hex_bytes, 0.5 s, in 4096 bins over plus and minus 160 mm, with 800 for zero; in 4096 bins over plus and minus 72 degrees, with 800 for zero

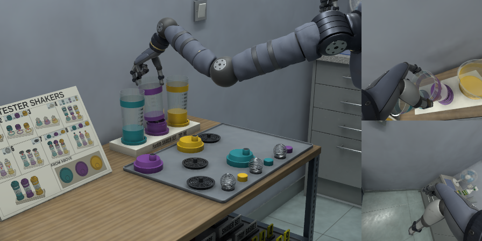R 567 290 2206, 0 100 0, -22 0 98, 96, tips 15 -12 123, 21 106 124, 4 106 125, -13 107 122, -28 104 102. L -113 514 2011, 10 99 1, 90 -9 -44, 79, tips 16 -1 125, 23 -95 126, 6 -94 125, -11 -43 56, -22 -42 51. Base. Camera 738, 0 31 95, 100 0 0

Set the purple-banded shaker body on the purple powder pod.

80080080080080080000080080080080080080080080080080080080080080080082283586A7FA80167A5557F4801801800800800800800800800800800800800800800800800
